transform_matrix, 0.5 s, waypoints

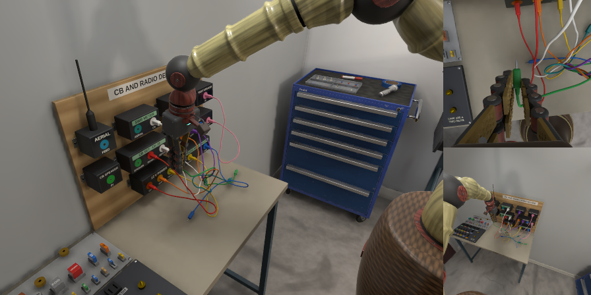R 697 282 269, 16 0 -99, 2 -100 1, 10. Camera 159 736 743, 55 -66 -52, -77 -64 1
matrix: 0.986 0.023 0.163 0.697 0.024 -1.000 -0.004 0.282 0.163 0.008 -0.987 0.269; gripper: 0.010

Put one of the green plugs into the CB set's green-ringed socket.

matrix: 0.979 0.101 0.179 0.801 0.100 -0.995 0.013 0.305 0.180 0.006 -0.984 0.226; gripper: 0.000
